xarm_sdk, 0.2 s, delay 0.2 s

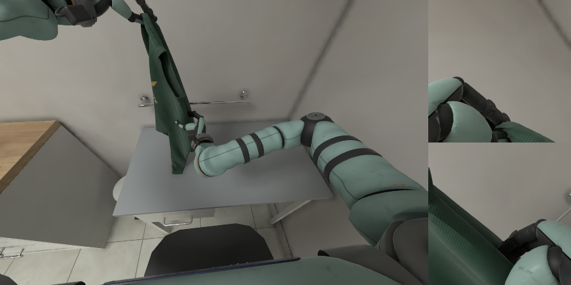R 471 62 558, 60 80 -5, 80 -60 -1, 36, tips 13 15 104, 18 64 106, 3 63 105. L 525 94 812, 41 -65 -64, -64 30 -71, 0, tips 12 -31 105, 18 -41 105, 3 -38 105. Base. Head -6 49. Camera 85 -7 882, 64 -7 -77, -10 -99 0
right.set_servo_cartesian([471.4, 62.3, 558.4, -169.9, -87.2, 42.8])
right.set_gripper_position(375)
right.move_thumb(13.0, 15.3, 104.3)
right.move_index(17.7, 63.9, 105.6)
right.move_middle(3.4, 63.1, 105.3)
left.set_servo_cartesian([524.6, 94.4, 811.9, -131.9, -17.0, -133.3])
left.set_gripper_position(0)
left.move_thumb(12.0, -31.1, 104.9)
left.move_index(18.0, -40.8, 105.1)
left.move_middle(3.1, -38.0, 105.1)
base.move(0.0, 0.0, 0.0)
head.move(-5.7, 48.7)

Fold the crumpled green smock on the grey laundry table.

right.set_servo_cartesian([471.3, 62.3, 558.4, -170.0, -87.2, 42.9])
right.set_gripper_position(243)
right.move_thumb(13.1, 20.6, 104.3)
right.move_index(17.6, 54.6, 105.7)
right.move_middle(3.5, 55.2, 105.3)
left.set_servo_cartesian([524.3, 94.3, 812.2, -132.0, -17.0, -133.3])
left.move_thumb(16.5, -61.7, 89.5)
left.move_index(15.0, -21.1, 94.1)
left.move_middle(4.4, -28.8, 99.3)
base.move(0.1, 0.0, 0.0)
head.move(-5.6, 48.6)
